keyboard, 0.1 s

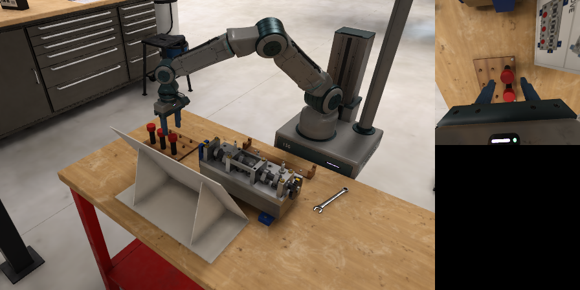R -171 650 1021, 0 100 0, -61 0 -79, 56. Base. Camera 783, 0 58 81, 100 0 0

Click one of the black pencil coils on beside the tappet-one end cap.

> a1 f9 s1
